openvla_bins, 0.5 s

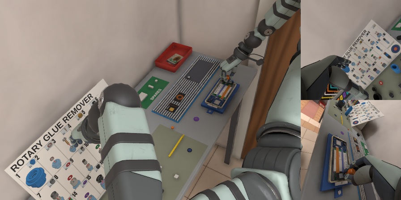R 343 -93 1208, 10 68 72, -97 24 -9, 0, tips 13 32 104, 21 45 105, 5 40 103, -8 36 47. L -135 115 678, 11 70 71, 83 32 -45, 81, tips 13 10 103, 18 -89 104, 3 -89 105, -11 -90 102. Base. Camera 879, -11 -69 -71

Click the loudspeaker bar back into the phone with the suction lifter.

127 133 131 129 134 132 0 128 128 128 128 128 128 128 128 128 128 128 128 128 128 128 128 128 128 255 128 128 128 128 128 128 128 128 128 128 128 128 128 128 128
